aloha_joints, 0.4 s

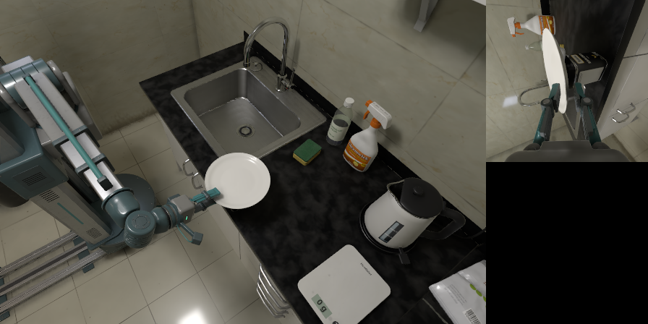R joints 82 85 89 89 67 -86 -4, 348 -608 142, 92 9 -39, -39 -4 -92, 24. Torso joints 587. Camera 205 -986 890, 31 47 -82, 83 -56 -1
[1.430, 1.486, 0.089, 0.089, 1.176, -1.499, -0.064, 0.25, 0.587]

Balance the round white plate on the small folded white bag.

[1.449, 1.488, 0.088, 0.088, 1.175, -1.517, -0.069, 0.24, 0.587]
